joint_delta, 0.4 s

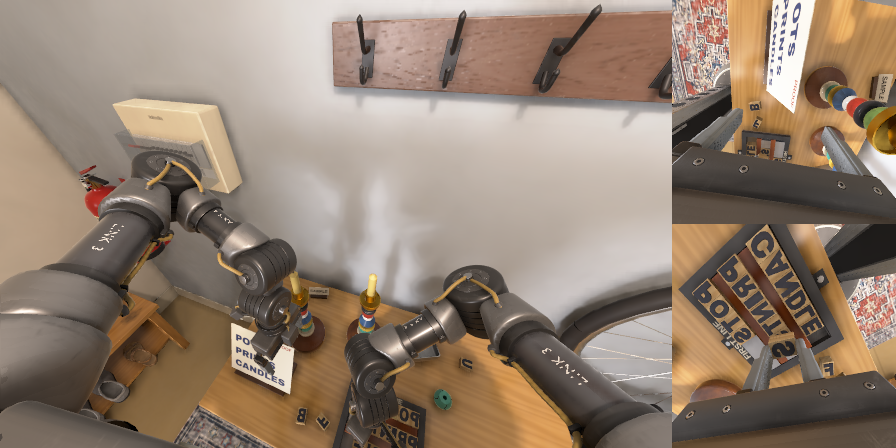R joints 67 -6 -124 110 -69 -31 -33, 274 -54 78, -1 0 -100, -87 50 1, 33. L joints 93 24 -120 136 -66 -20 93, 353 165 231, 0 0 -100, 97 -25 0, 110. Torso joints 937. Base. Camera 155 -16 825, 74 16 -66, 19 -98 -2

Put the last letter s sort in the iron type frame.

R469412478452496504360467 L500499500499500501501500 B500500500
